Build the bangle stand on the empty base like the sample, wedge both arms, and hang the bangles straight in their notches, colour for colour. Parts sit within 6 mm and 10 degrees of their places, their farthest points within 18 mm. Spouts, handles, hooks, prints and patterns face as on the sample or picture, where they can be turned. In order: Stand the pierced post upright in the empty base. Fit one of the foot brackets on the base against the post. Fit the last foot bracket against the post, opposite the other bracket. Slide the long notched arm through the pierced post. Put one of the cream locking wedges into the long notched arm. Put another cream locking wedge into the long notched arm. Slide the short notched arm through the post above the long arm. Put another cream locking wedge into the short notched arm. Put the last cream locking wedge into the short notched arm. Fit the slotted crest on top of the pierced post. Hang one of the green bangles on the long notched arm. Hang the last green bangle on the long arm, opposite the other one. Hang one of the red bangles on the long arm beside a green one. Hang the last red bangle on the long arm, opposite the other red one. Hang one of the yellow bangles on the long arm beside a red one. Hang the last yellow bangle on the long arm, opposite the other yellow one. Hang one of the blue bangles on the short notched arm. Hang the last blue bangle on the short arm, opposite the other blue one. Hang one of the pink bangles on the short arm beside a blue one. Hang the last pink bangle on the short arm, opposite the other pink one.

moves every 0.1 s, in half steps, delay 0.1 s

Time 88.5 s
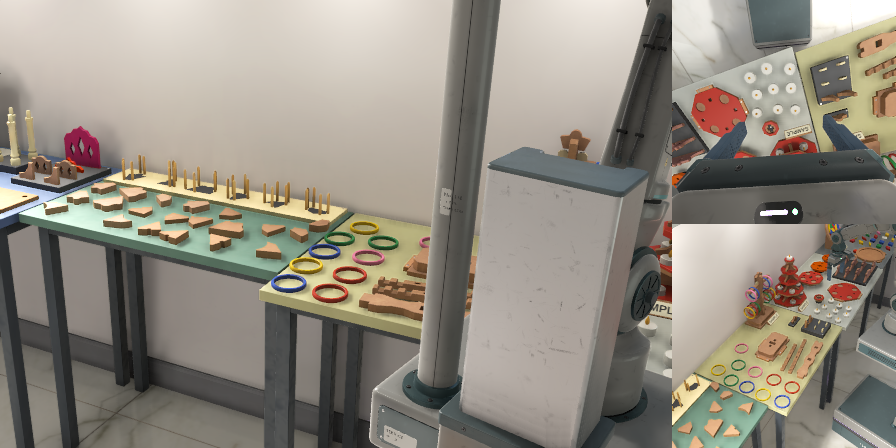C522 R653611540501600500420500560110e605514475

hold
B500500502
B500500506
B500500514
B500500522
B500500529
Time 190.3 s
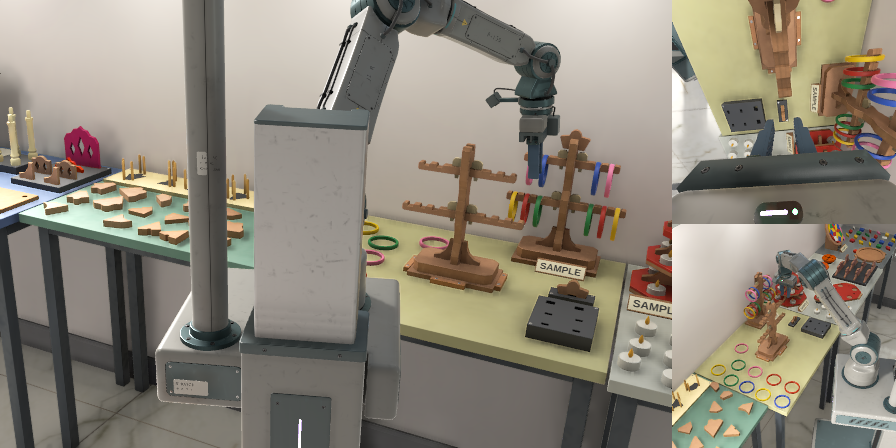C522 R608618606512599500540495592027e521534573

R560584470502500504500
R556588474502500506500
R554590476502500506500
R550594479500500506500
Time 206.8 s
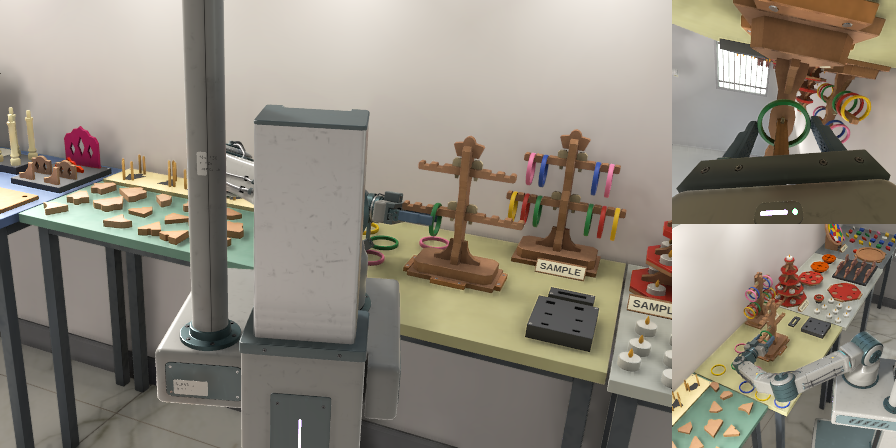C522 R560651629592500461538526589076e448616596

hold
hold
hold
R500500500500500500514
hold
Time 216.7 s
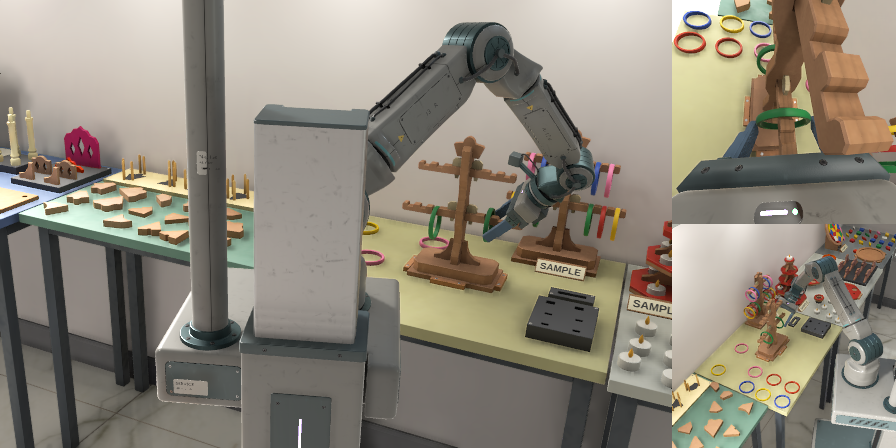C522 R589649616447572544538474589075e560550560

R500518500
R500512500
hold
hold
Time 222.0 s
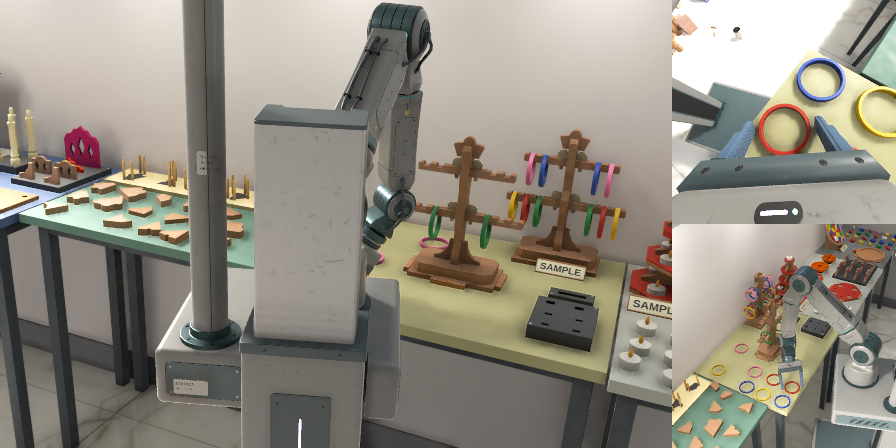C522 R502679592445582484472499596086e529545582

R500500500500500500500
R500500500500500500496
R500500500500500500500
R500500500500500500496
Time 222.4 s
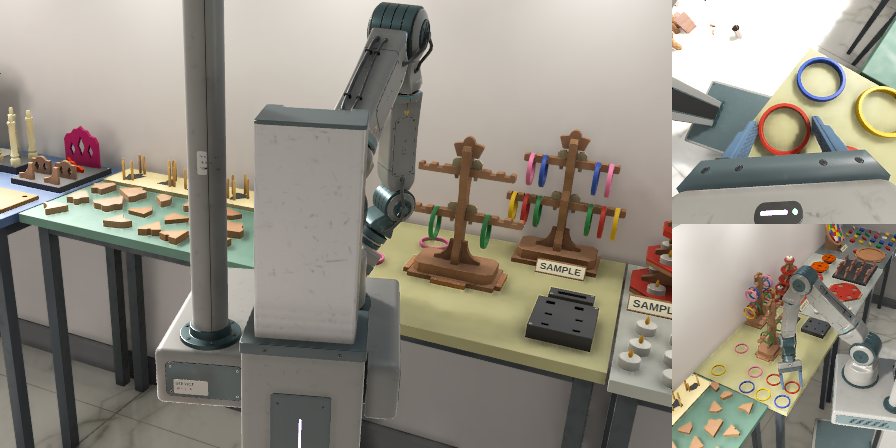C522 R502679592445582485472499596078e529545582

R500500500
R500500500500500500496
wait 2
R500492500
R500476500
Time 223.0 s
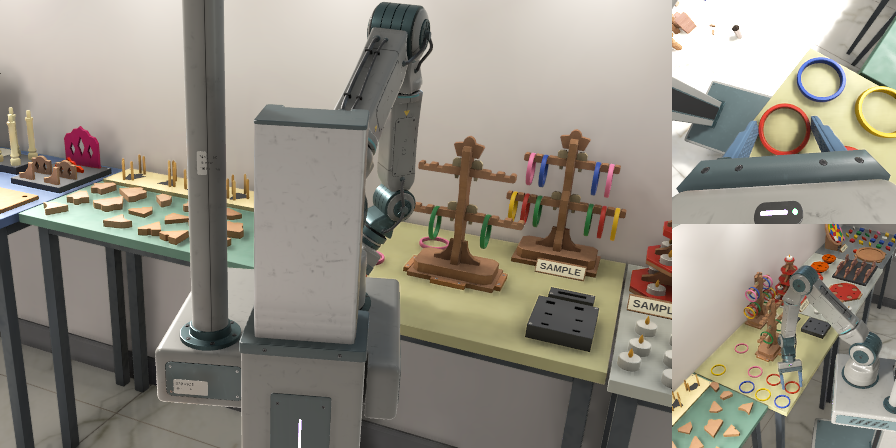C522 R502679592445582485472499596076e529545582

R502466502496500494500
R504466506493502485500
R507470515490504477500
R514470525488504471500
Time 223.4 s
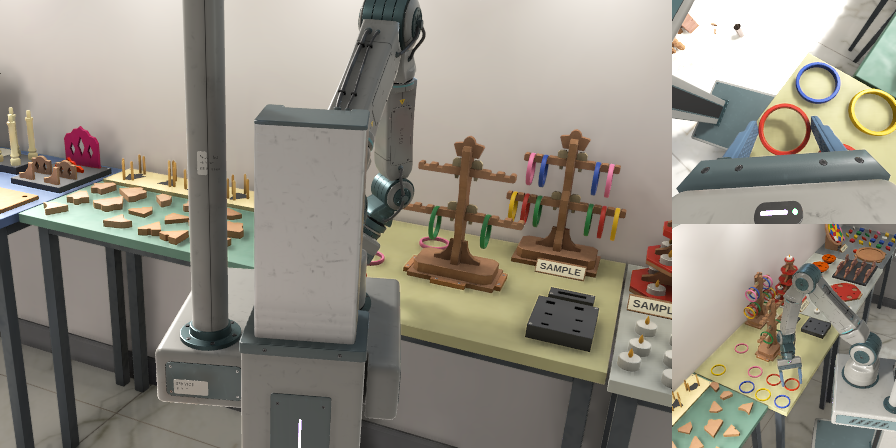C522 R502673592449584483472503596076e523539579

R521472538488506467500
R525476546488506465500
R529480548488506465500
R533482550488506465500
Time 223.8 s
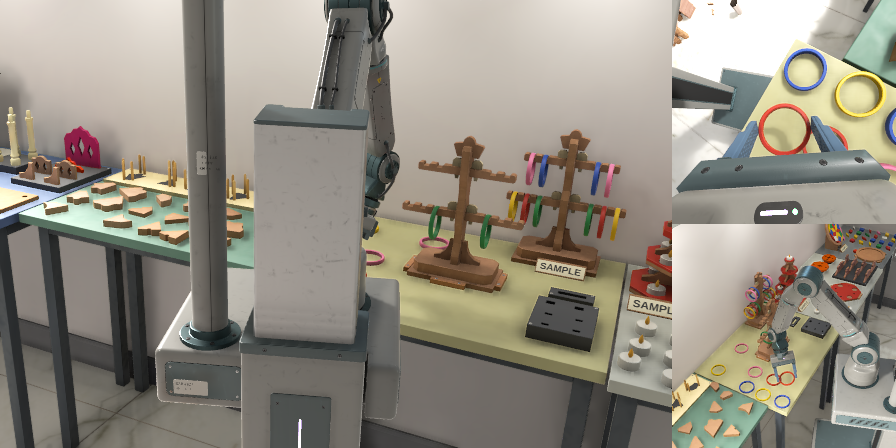C522 R506667599468592477479516596076e507535578

R535484551488508465500
R537484549490508465500
R535484547491506463500
R535484545491506463500
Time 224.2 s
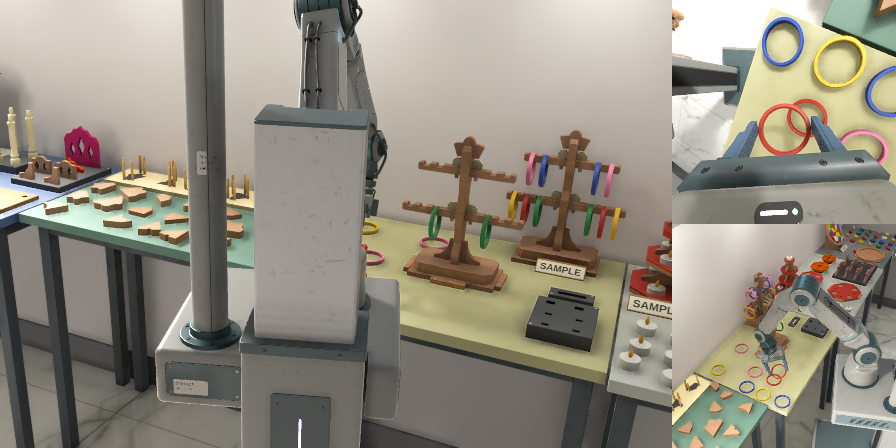C522 R513664610491595471490528595076e494537581

R533484544493506463500
R533482542493506463500
R531480540493506463500
R529480540495506464500
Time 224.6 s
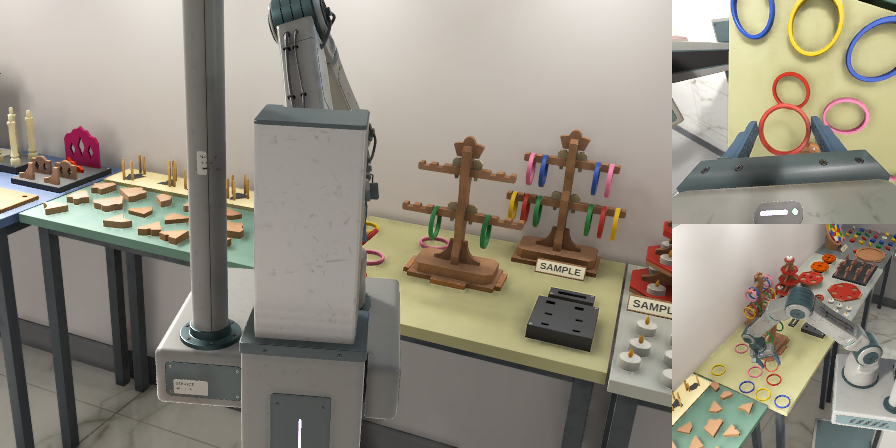C522 R520660619514592465503535594076e483543585

R527480540495506464500
R525478540495506464500
R525478540497506464500
R525480538497504464500
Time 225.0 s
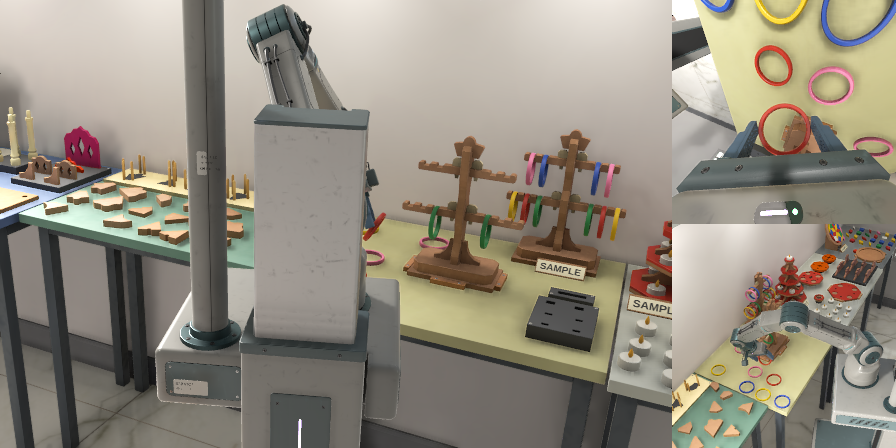C522 R526655628536584460517537591076e473552590

R528482534497504464500
R528484532497504462500
R530486526499504464500
R531490518498502466500
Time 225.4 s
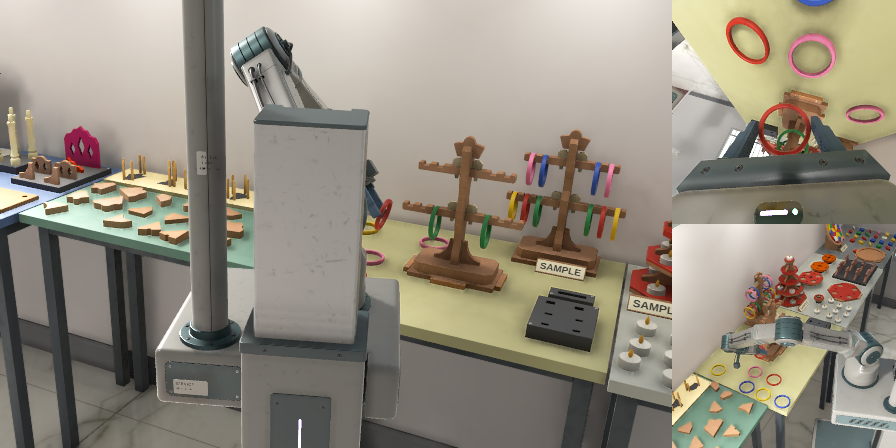C522 R531651635556571456530532590076e466563594

R529494510498502470500
R522496504500500478500
R514498499499500488500
hold
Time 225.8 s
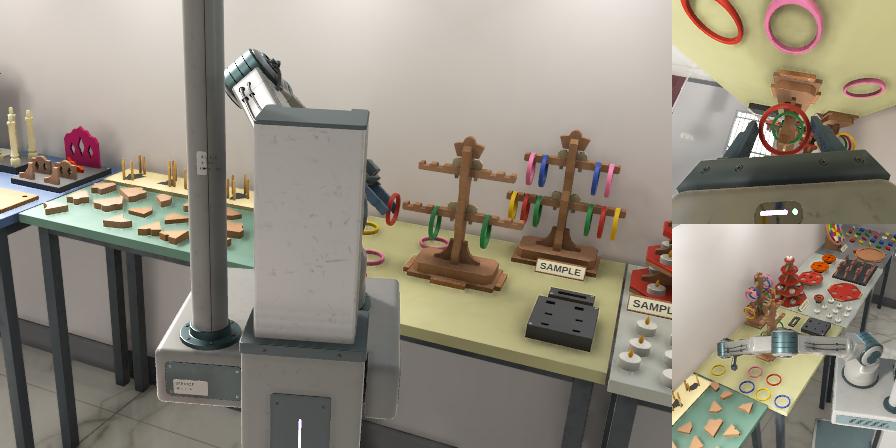C522 R537650638569557455537526589076e462572597

R502500500500500498500
hold
hold
R517502493
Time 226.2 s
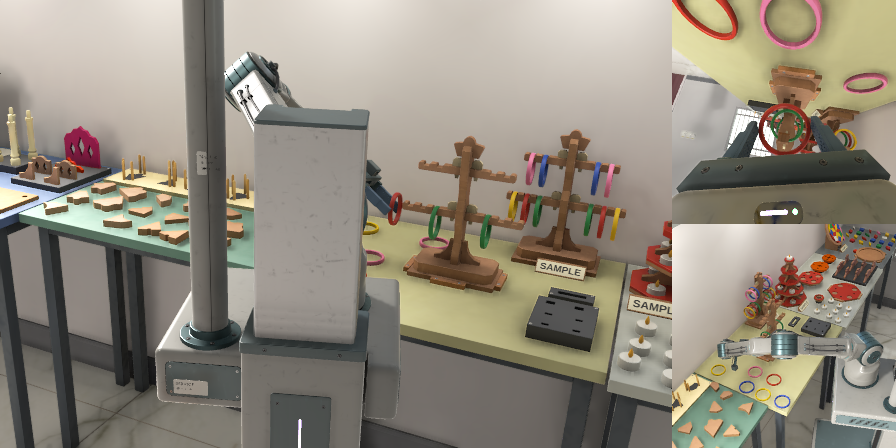C522 R537649638570555455538525589076e461573597

R531502486
R543502481
R546500479
R548500479
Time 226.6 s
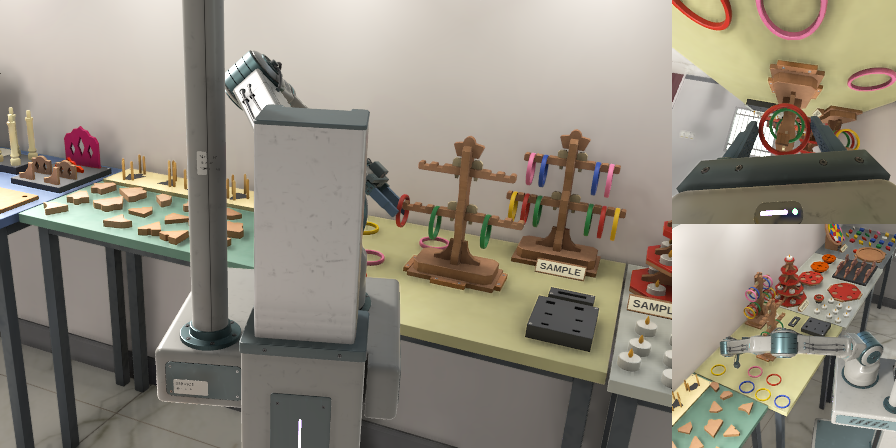C522 R543650636570555455538525589076e463573598

R543500481
R531506486
R517512493
R506516496
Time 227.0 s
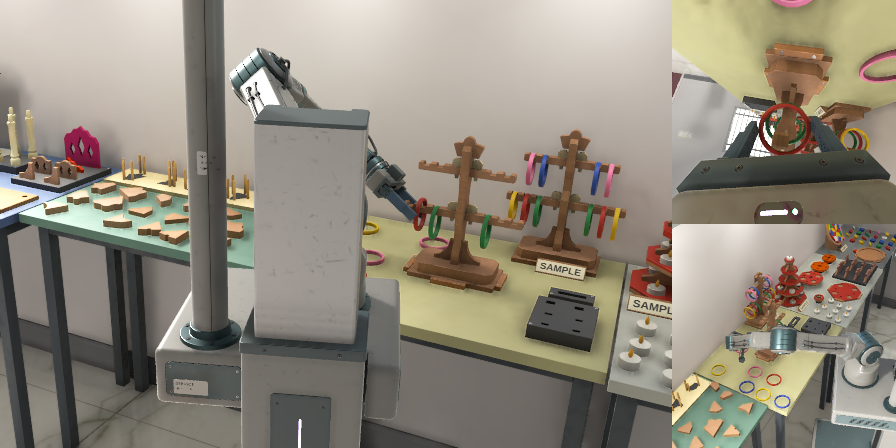C522 R552650632570555455538525589076e466572598

R502516498
R500510500
R500504500
hold
